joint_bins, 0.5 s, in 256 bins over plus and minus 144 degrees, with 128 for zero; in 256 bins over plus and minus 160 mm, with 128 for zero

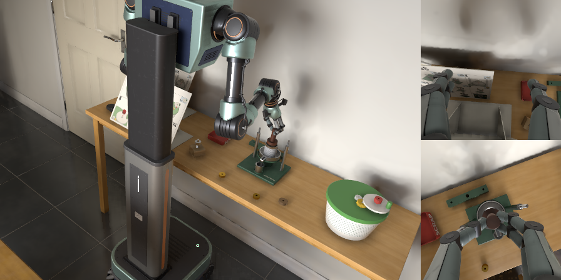R joints -22 13 124 2 -84 114, 366 -306 989, 31 -13 -94, -30 -95 4, 14, tips 0 -14 145, 12 18 147, -12 17 146. L joints -3 10 139 7 -106 100, 440 260 1162, 50 2 -87, 5 -100 0, 126, tips 0 75 145, 12 -74 147, -12 -74 147. Torso joints 930. Base. Camera -1003 -882 1862, 69 46 -55, 61 -79 10

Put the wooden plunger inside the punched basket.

128 127 126 127 130 128 1 128 128 128 128 128 128 128 128 128 128 128 128 128 128 128 255 128 128 128 128 128 128 128 128 128 128 128 128 128
